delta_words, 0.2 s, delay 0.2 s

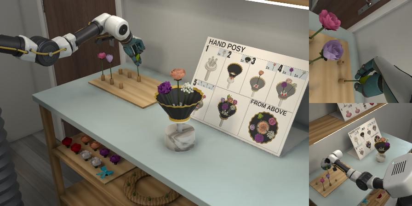R -101 601 1643, 37 93 -2, 5 0 100, 6, tips 15 35 125, 24 56 126, 6 57 125, -10 40 66, -21 39 59. Base. Camera 702, -2 44 90, 100 5 0

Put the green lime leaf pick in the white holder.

R up 1 close 6t500505500i499496499m500497499r500500499l500500500 B500500500
